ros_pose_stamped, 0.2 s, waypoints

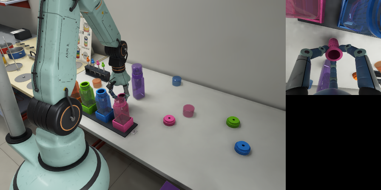R 331 60 81, 0 0 -100, 32 95 0, 31, tips 0 -22 146, 21 13 146, -21 12 147. Base. Camera -244 -507 671, 64 49 -59, 58 -81 -5
pose: {position: {x: 0.3306, y: 0.0600, z: 0.0811}, orientation: {x: -0.163, y: -0.987, z: 0.000, w: 0.000}}
gripper: {position: 0.0311}
thumb: {thumb_x: 0.0000, thumb_y: -0.0222, thumb_z: 0.1463}
index: {index_x: 0.0213, index_y: 0.0126, index_z: 0.1464}
middle: {middle_x: -0.0206, middle_y: 0.0119, middle_z: 0.1467}
base: {forward: 0.0000, left: 0.0000, turn_left: 0.000}

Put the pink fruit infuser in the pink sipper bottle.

pose: {position: {x: 0.3306, y: 0.0600, z: 0.0961}, orientation: {x: -0.163, y: -0.987, z: 0.000, w: 0.000}}
gripper: {position: 0.0161}
thumb: {thumb_x: 0.0000, thumb_y: -0.0133, thumb_z: 0.1430}
index: {index_x: 0.0098, index_y: 0.0059, index_z: 0.1417}
middle: {middle_x: -0.0077, middle_y: 0.0050, middle_z: 0.1408}
